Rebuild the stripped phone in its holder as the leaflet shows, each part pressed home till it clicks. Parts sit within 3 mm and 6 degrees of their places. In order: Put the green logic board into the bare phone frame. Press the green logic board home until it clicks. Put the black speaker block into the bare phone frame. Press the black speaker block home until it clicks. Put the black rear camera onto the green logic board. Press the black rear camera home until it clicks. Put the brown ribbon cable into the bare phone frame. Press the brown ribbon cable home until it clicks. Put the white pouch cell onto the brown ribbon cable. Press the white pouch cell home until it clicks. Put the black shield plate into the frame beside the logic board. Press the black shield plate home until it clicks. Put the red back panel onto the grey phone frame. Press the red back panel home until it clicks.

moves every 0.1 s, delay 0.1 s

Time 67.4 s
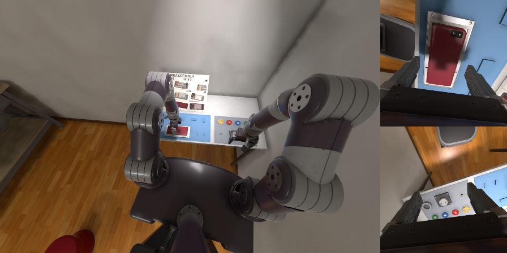C560 R574666314500600500403500525094e567545286 L479708364500600501509499600094e476586342

L465459490
L461465489
L464473490
L470479491
L480486493
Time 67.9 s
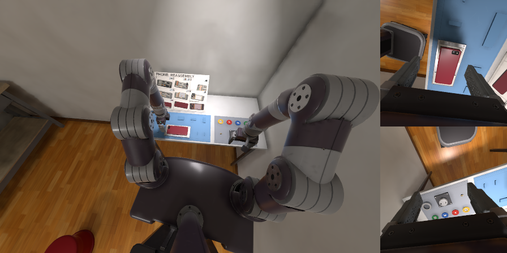C560 R574666315500600500403500525094e568545286 L461690360500600501509499600094e464568334

L488491496
L495495497
hold
L500499499
hold
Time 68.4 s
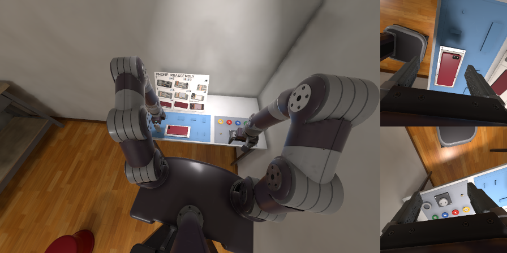C560 R574666315500600501403500525094e568545286 L457687359500600500509500600094e460565332

hold
hold
hold
hold
hold
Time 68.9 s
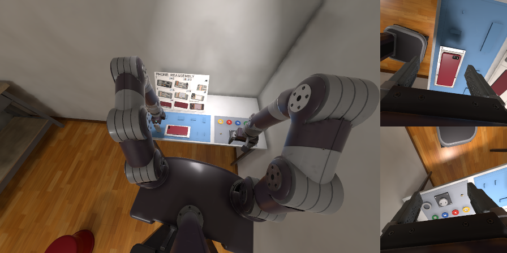C560 R574666314500600501403500525094e568545286 L457687359500600500509500600094e460565332

hold
hold
hold
hold
hold
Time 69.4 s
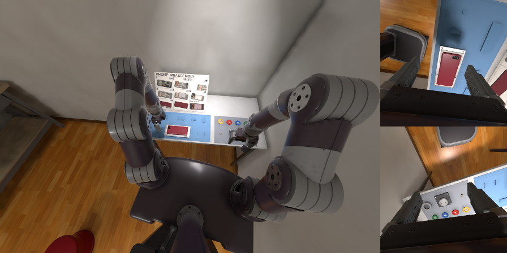C560 R574666314500600501403500525094e568545286 L457687359500600500509500600094e460565332

done
